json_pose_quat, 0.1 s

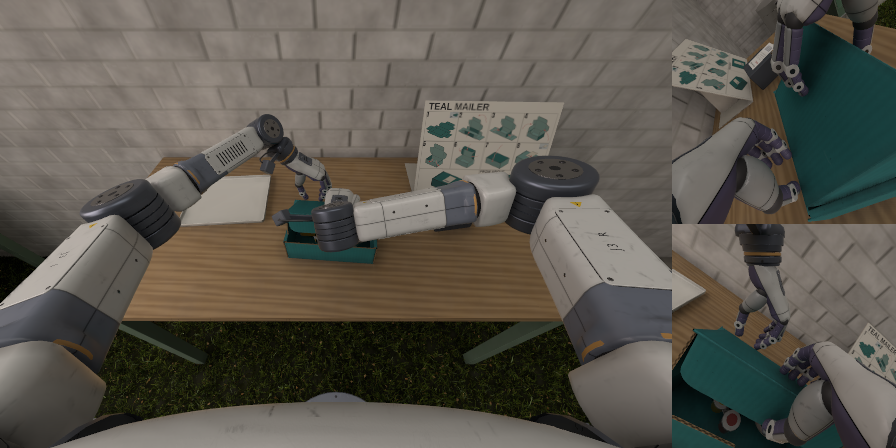R 537 2 904, 29 -2 -96, 95 -9 29, 60, tips 15 9 124, 21 84 125, 4 84 125, -13 82 122, -27 81 109. L 654 68 871, 0 -1 -100, -1 100 0, 29, tips 15 -25 124, 21 -69 126, 4 -69 125, -13 -70 121, -27 -71 109. Base. Head 0 50. Camera 126 0 1367, 64 0 -76, 0 -100 0
{"right": {"position": [0.537, 0.002, 0.904], "rotation": [0.105, 0.733, 0.665, 0.100], "gripper": 0.060, "thumb": [0.015, 0.009, 0.124], "index": [0.021, 0.084, 0.125], "middle": [0.004, 0.084, 0.125], "ring": [-0.013, 0.082, 0.122], "little": [-0.027, 0.081, 0.109]}, "left": {"position": [0.654, 0.068, 0.871], "rotation": [0.000, 0.007, -1.000, 0.003], "gripper": 0.029, "thumb": [0.015, -0.025, 0.124], "index": [0.021, -0.069, 0.126], "middle": [0.004, -0.069, 0.125], "ring": [-0.013, -0.070, 0.121], "little": [-0.027, -0.071, 0.109]}, "base": [0.000, 0.000, 0.000], "head": [0.001, 0.871]}

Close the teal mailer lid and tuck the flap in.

{"right": {"position": [0.531, 0.003, 0.892], "rotation": [0.137, 0.727, 0.660, 0.129], "gripper": 0.047, "thumb": [0.015, 0.011, 0.124], "index": [0.021, 0.083, 0.125], "middle": [0.004, 0.083, 0.125], "ring": [-0.013, 0.081, 0.122], "little": [-0.027, 0.080, 0.109]}, "left": {"position": [0.653, 0.068, 0.866], "rotation": [0.002, 0.006, -1.000, -0.002], "gripper": 0.031, "thumb": [0.015, -0.024, 0.124], "index": [0.022, -0.073, 0.126], "little": [-0.028, -0.071, 0.109]}}
